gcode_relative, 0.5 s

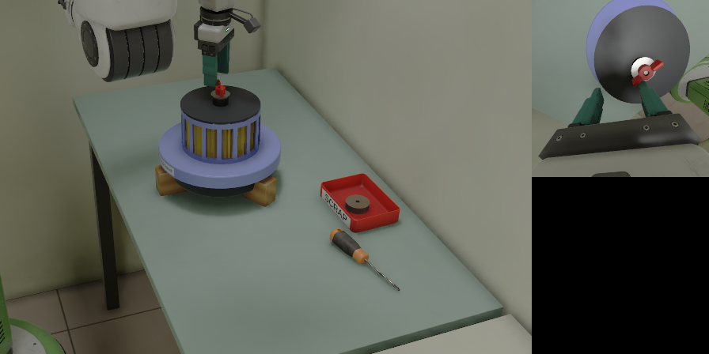R 299 536 246, 1 -1 -100, -7 -100 1, 63. Base. Camera 760 -981 998, -18 82 -54, 97 24 3

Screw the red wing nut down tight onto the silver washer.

G91 G1 X37.7 Y4.0 Z0.1 A0.2 B-0.1 C3.0 S63.0
